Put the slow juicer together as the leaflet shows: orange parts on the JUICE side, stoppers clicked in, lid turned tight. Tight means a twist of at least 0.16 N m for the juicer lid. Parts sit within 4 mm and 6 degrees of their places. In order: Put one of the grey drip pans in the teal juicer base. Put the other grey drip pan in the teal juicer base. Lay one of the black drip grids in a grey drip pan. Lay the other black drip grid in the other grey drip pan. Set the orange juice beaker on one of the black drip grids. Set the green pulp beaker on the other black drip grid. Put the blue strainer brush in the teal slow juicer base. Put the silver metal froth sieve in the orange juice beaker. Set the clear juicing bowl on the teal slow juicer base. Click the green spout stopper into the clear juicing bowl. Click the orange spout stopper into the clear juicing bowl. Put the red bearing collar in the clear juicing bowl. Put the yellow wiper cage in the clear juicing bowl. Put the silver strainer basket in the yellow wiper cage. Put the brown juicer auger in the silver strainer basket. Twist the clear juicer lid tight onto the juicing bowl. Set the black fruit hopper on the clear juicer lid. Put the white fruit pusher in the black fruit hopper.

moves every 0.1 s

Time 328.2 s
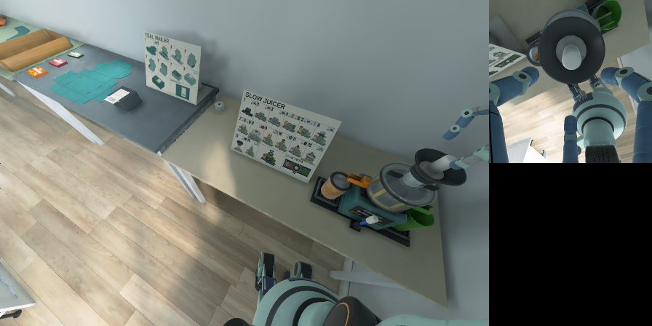C558 R611565297501600501507501400081t500451647i542524646m458524646e551503234

R459495473
R461496474
R466497478
R474498484
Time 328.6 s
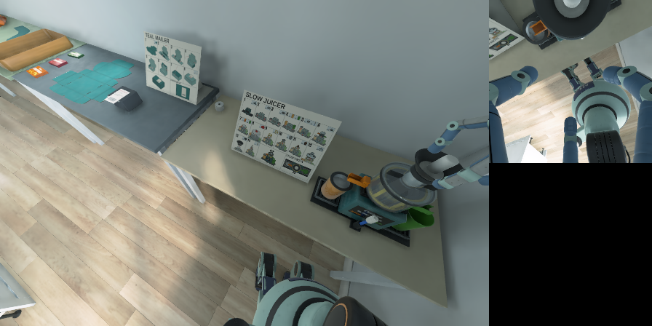C558 R594564286501600501507501400084t500450647i543525646m457525646e539501219

R482498489
R491499494
hold
R500500500500500500500
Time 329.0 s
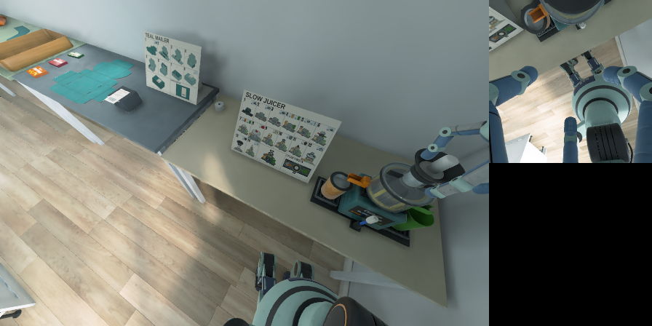C558 R589563283501600501507501400084t500450647i543525646m457525646e536502214

hold
hold
hold
hold
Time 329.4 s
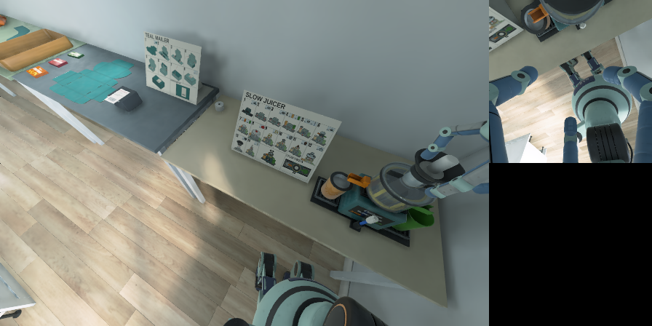C558 R589563283501600501507501400084t500450647i543525646m457525646e536502214

hold
hold
hold
hold
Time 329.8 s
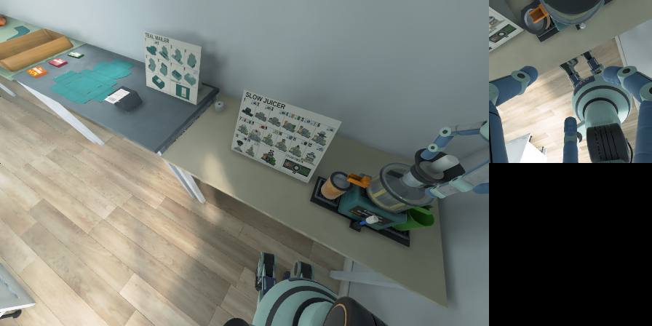C558 R589563283501600501507501400084t500450647i543525646m457525646e536502214

done
